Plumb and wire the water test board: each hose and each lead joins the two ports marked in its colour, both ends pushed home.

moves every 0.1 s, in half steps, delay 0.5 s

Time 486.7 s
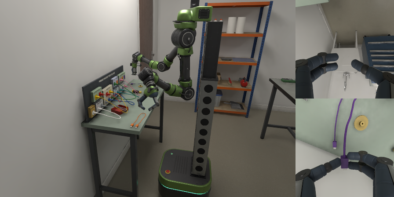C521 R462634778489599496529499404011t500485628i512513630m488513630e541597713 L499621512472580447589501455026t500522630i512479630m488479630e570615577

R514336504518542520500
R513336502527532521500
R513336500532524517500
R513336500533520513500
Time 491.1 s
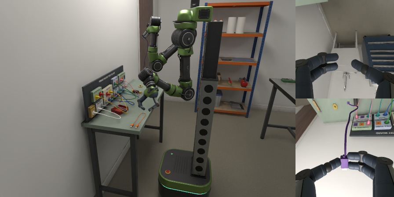C521 R494535692448571547464531412010t500485629i512513630m488512630e526589654 L499621511472580447589501455026t500522630i512479630m488479630e570615577

R459652531481486479500
R457650536470486482500
R455648539458488485500
R453646539450492488500
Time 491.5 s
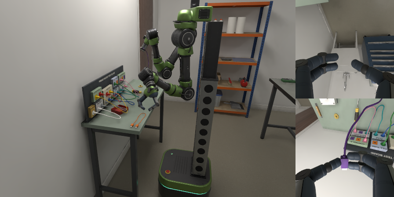C521 R490558691459576550476543413010t500485629i512513630m488512630e541602660 L499621512472580447589501455026t500522630i512479630m488479630e570615577

R451646538448500488500
R446644537450510486500
R440642537457518482500
R433640535466522479500
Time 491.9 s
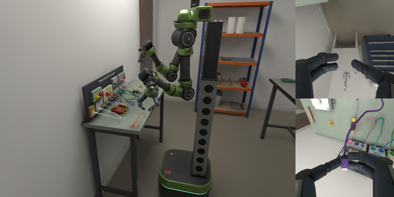C521 R483585695468585541488539409010t500485629i512513630m488512630e554610670 L499621511472580447589501455026t500522630i512479630m488479630e570615577

R426638533478516484500
R423634527489510491500
R418624518496504499500
R417610508
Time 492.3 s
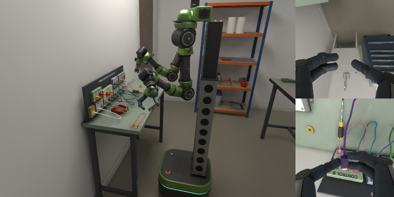C521 R473615701477597511490509401010t500485629i512513630m488512630e555611679 L499621512472580447589501455026t500522630i512479630m488479630e570615577

R424578496
R436548488
R457520488501498504500
R479506492
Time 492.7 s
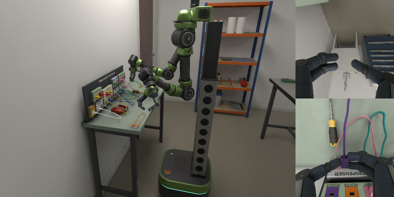C521 R463637706487599501482499402010t500485629i512513630m488512630e549608682 L499621512472580447589501455026t500522630i512479630m488479630e570615577

hold
hold
hold
hold
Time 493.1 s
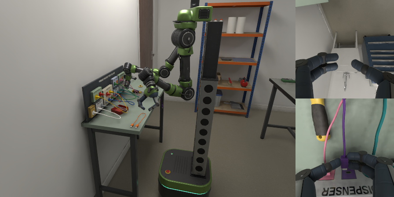C521 R449653706487599500481498402010t500485629i512513630m488512630e538602682 L499621512472580447589501455026t500522630i512479630m488479630e570615577

hold
R501498502
R499498502
R499498504
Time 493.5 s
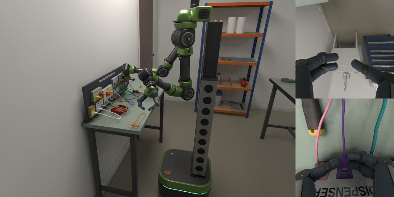C521 R447654705486599501482498402010t500485629i512513630m488512630e538602682 L499621512472580447589501455026t500522630i512479630m488479630e570615577

hold
hold
hold
hold
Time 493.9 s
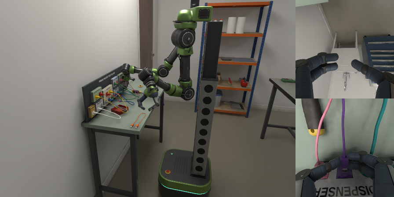C521 R447654705486599501482498402010t500485629i512513630m488512630e538602682 L499621512472580447589501455026t500522630i512479630m488479630e570615577

hold
hold
hold
hold
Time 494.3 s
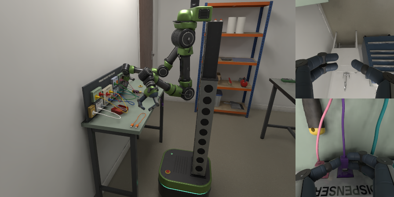C521 R447654706486599501482498402010t500485629i512513630m488512630e538602682 L499621512472580447589501455026t500522630i512479630m488479630e570615577

hold
hold
hold
hold
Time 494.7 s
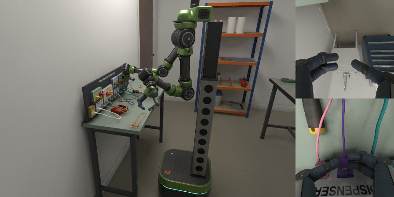C521 R447654706486599501482498402010t500485629i512513630m488512630e538602682 L499621512472580447589501455026t500522630i512479630m488479630e570615577

hold
R500500500498502501500
R498500499496504501500
R496500499
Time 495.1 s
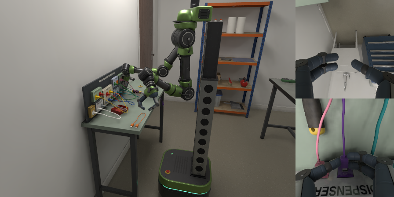C521 R447654706486599501482498402010t500485629i512513630m488512630e538602682 L499621512472580447589501455026t500522630i512479630m488479630e570615577

R494500502
R492498502
R490498503
R489498503
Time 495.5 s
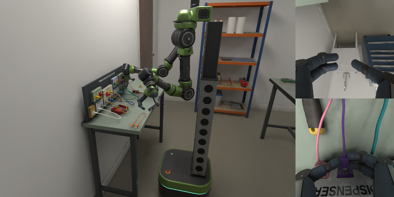C521 R447654705486599500481498402010t500485629i512513630m488512630e537602682 L499621512472580447589501455026t500522630i512479630m488479630e570615577

R487498504
hold
hold
hold
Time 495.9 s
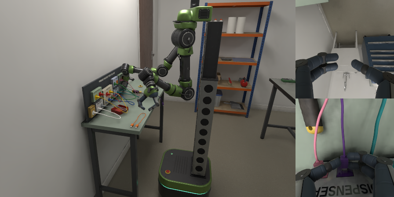C521 R445654706486599499480496402010t500485629i512513630m488512630e536601683 L499621512472580447589501455026t500522630i512479630m488479630e570615577

hold
hold
hold
hold
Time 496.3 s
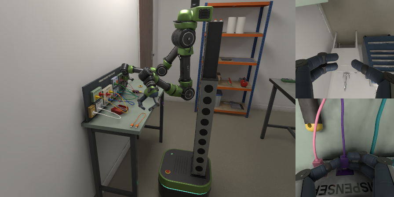C521 R444654706486599499480496402010t500485629i512513630m488512630e534600683 L499621512472580447589501455026t500522630i512479630m488479630e570615577

hold
R489494503
R483492505t500512493i500488493m500489494
R479490506t500513493
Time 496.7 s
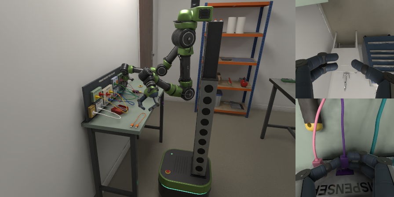C521 R444654706486599499480496402010t500485629i512513630m488512630e534600683 L499621512472580447589501455026t500522630i512479630m488479630e570615576

R479492506t500513492i500488492
Rt500514491i500489494
hold
R490494503
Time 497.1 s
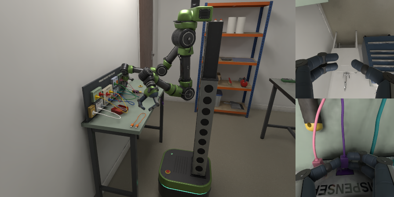C521 R444654706486599499480496402010t500485629i512513630m488512630e534600683 L499621512472580447589501455026t500522630i512479630m488479630e570615576

R498494501
R504496501
R506496498
R502494499
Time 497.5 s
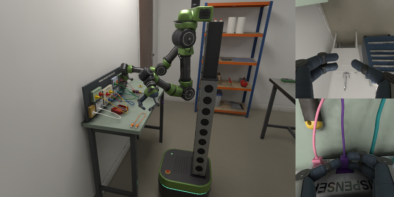C521 R443654706487599499480496402010t500486628i512513630m488512630e533599683 L499621511472580447589501455026t500522630i512479630m488479630e570615576

R498494501
R496494501
hold
hold
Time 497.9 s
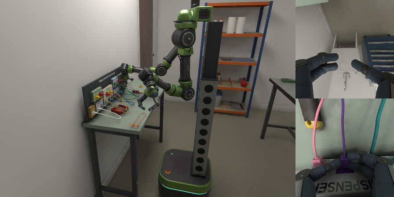C521 R443654706486599499480496402010t500486628i512513630m488512630e534600683 L499621512472580447589501455026t500522630i512479630m488479630e570615576

hold
R498496501t500511493i500491495m500491495 L483506493498504501500
R500498500t500504498i500497499m500497499 L461514482499508502500
Rt500499500i500501500m500501500 L432524468502508501500
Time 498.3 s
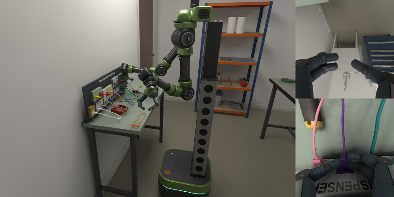C521 R443654706486599499480496402010t500486628i512513630m488512630e534600683 L499621512472580447589501455026t500522630i512479630m488479630e570615577

Rt500498500i500502500m500502500 L410530458508508500500
R500498500t500497500i500503500m500503500 L391534451514506498500
R504494499t500496500i500504500m500504500 L381538446520504496500
R515488495t500494500i500505500m500508500 L376538443524504497500
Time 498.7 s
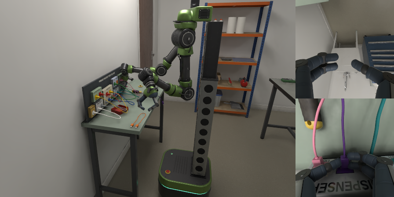C521 R443654706486599499480496402010t500486628i512514630m488513631e534599683 L496622510471580447588501453026t500522630i512479630m488479630e569616576

R529482493t500496501m500508500 L376538443526502496500
R541472492 L378538443528500496500
R548460494500502500500m500501500 L383536445529498493500
R563436502499510498500 L396532452527494492500
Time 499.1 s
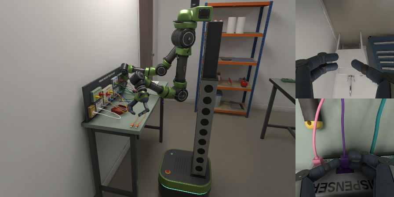C521 R443654706486599499480496402017t500482628i512517630m488515631e534600683 L479628503470584454587503450026t500522630i512479630m488479630e552616569

R577416514500518500500 L411526460524492491500
R591402531505522509500m500499500 L433518470519492492500
R603400544510524520500 L452512479511496495500
R624416557517528528500 L474506489
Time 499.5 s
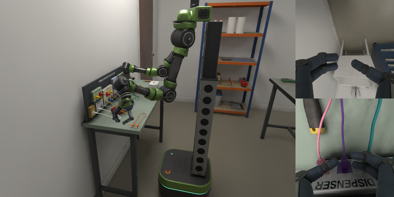C521 R449649705486599499480497402026t500478629i512521630m488522631e539603682 L457635493473591469587509451026t500522630i512479630m488479630e530610557

R642434568522536531500
R657460576522544531500 L498498501
R662480581521550529500
R665492582518556526500
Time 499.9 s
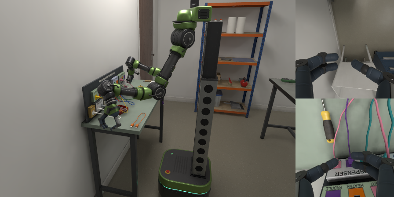C521 R462634709481598504469498405026t500478629i512521630m488521631e549608683 L443640487479596479589509456026t500522630i512479630m488479630e514601547

R663496583518560526500
R663498583516564525500
R663498583515566523500
R661498585513568521500
